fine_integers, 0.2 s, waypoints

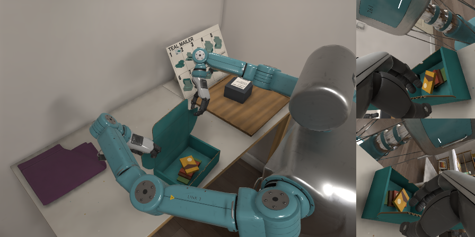R 540 -160 1018, 18 36 -92, -87 50 2, 31, tips 15 24 125, 21 69 126, 4 70 126. L 540 151 1017, 19 -35 -92, 87 50 -2, 30, tips 15 -24 124, 21 -69 126, 5 -69 125. Base. Camera 30 624 1818, 45 -59 -67, -79 -61 0
54015,-15962,101763,-13903,24046,3121,3116,1491,2358,12454,2110,6930,12574,407,7019,12567,53986,15061,101725,13853,24089,-3086,3026,1525,-2381,12442,2111,-6891,12555,452,-6923,12517,0,0,0

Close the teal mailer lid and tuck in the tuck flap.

53630,-15999,100593,-10892,26044,2840,2441,1490,2620,12453,2111,6768,12575,408,6720,12568,53979,15082,100616,11943,25695,-2992,2514,1522,-2603,12440,2112,-6734,12554,452,-6674,12515,-17,-8,-2
